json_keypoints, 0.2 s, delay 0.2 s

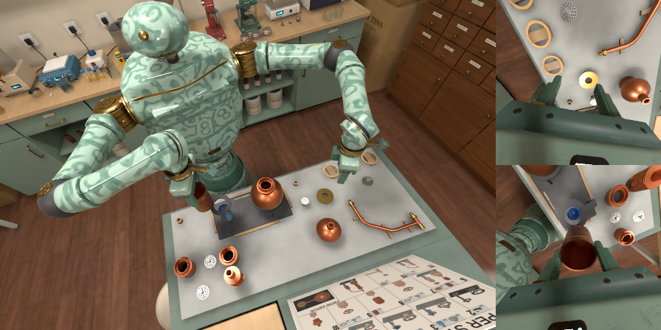R 413 -122 238, 1 -1 -100, 89 -45 1, 59. L 540 324 142, 0 0 -100, 76 -65 1, 62. Base. Camera 779 -60 804, -54 16 -83, 47 88 -13
{"right": {"points": [412.5, -120.8, 358.5, 378.0, -103.9, 238.1, 448.6, -139.7, 238.8]}, "left": {"points": [539.7, 324.6, 261.6, 571.3, 297.2, 141.8, 509.1, 351.0, 141.4]}, "base": [0.0, 0.0, 0.000]}

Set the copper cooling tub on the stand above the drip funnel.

{"right": {"points": [412.6, -120.7, 359.3, 384.5, -107.0, 239.0, 442.3, -136.3, 239.7]}, "left": {"points": [565.5, 408.7, 215.7, 597.9, 382.4, 95.9, 535.7, 436.2, 95.5]}}
